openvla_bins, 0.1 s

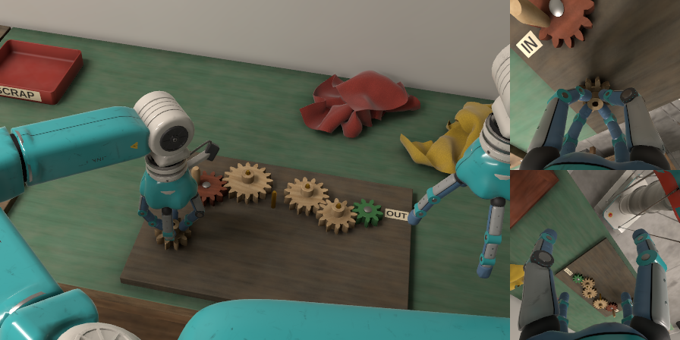R 270 63 799, -4 71 71, -100 -7 2, 126, tips 0 -73 123, 72 0 123, 0 72 123, -72 0 123. L -132 87 1032, -3 70 71, 100 2 2, 18, tips 0 16 121, 15 0 121, 0 -15 121, -15 0 121. Camera 843, 4 -71 -71

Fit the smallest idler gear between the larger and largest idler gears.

128 128 128 128 128 128 255 128 128 128 128 128 128 128 128 128 128 128 128 129 126 125 128 128 128 6 128 128 128 128 128 128 128 128 128 128 128 128
